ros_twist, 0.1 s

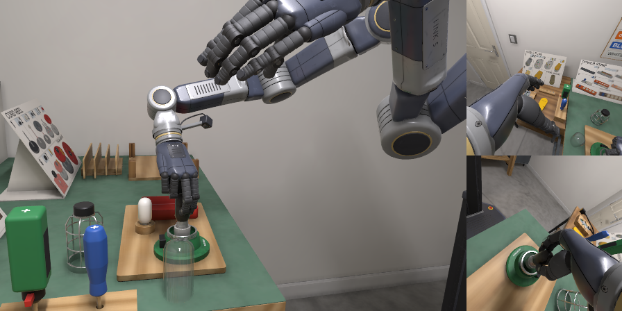R 530 -219 121, 1 0 -100, -24 97 -1, 25, tips 15 26 124, 24 66 125, 6 66 125, -10 42 56, -22 42 51. L 500 106 423, 42 -47 -78, -80 -60 -7, 96, tips 15 12 123, 21 -106 124, 4 -106 125, -13 -107 122, -28 -104 102. Base. Camera 623 548 423, -25 -94 -23, -97 24 5

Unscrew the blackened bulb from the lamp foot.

right_twist: {linear: {x: 0.005, y: 0.005, z: 0.001}, angular: {x: 0.03, y: 0.01, z: 0.54}}
right_gripper: {position: 0.011}
right_thumb: {thumb_x: -0.010, thumb_y: -0.080, thumb_z: 0.020}
right_index: {index_x: 0.008, index_y: 0.040, index_z: 0.013}
right_middle: {middle_x: 0.001, middle_y: 0.036, middle_z: 0.014}
right_ring: {ring_x: 0.000, ring_y: 0.000, ring_z: 0.000}
right_little: {little_x: 0.000, little_y: 0.000, little_z: 0.000}
left_twist: {linear: {x: 0.003, y: 0.004, z: -0.002}, angular: {x: 0.00, y: 0.00, z: 0.00}}
left_gripper: {position: 0.096}
left_thumb: {thumb_x: 0.000, thumb_y: 0.000, thumb_z: 0.000}
left_index: {index_x: 0.000, index_y: 0.000, index_z: 0.000}
left_middle: {middle_x: 0.000, middle_y: 0.000, middle_z: 0.000}
left_ring: {ring_x: 0.000, ring_y: 0.000, ring_z: 0.000}
left_little: {little_x: 0.000, little_y: 0.000, little_z: 0.000}
cmd_vel: {linear: {x: 0.000, y: 0.000}, angular: {z: 0.00}}
